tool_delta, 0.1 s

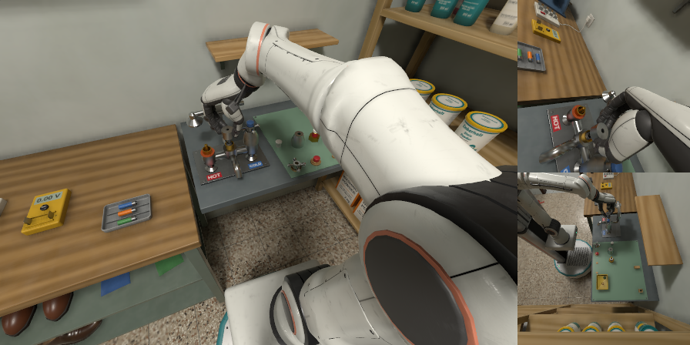R -95 401 529, 5 98 17, -86 -4 51, 29, tips 21 42 176, 34 93 178, 8 92 178, -14 61 80, -31 59 72. Base. Head -17 49. Camera 1416, 0 75 66, 100 0 0

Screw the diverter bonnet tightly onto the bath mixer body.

R498500501500499500486t502519495i498488497m500491497r500500500l501500500 B500500500
